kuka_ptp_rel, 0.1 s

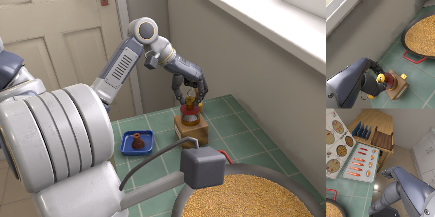R joints -54 83 65 108 -97 -87 44, 459 -256 279, 25 18 -95, -2 -98 -19, 96, tips 15 -12 123, 21 106 124, 4 106 125, -13 107 122, -28 104 102. L joints 3 39 30 94 3 -98 -36, 536 348 151, 0 0 -100, -100 8 0, 22, tips 16 -29 123, 24 -65 126, 6 -67 125, -10 -41 57, -22 -41 52. Torso joints 571. Base. Camera 481 -351 633, -3 81 -58, 100 -3 -8

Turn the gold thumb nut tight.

R: PTP_REL {A1 -0.03, A2 -0.02, A3 -0.01, A4 -0.03, A5 -0.02, A6 -0.01, A7 0.07}
L: PTP_REL {A1 3.34, A2 2.67, A3 -1.17, A4 -5.27, A5 4.27, A6 -3.82, A7 -9.17}
L: GRIP(7.4)
L: SET_thumb({thumb_x 0.5, thumb_y -6.8, thumb_z -1.9})
L: SET_index({index_x -0.1, index_y 2.1, index_z -0.8})
L: SET_middle({middle_x -0.4, middle_y 2.7, middle_z -0.7})
L: SET_ring({ring_x 0.1, ring_y -1.2, ring_z 0.7})
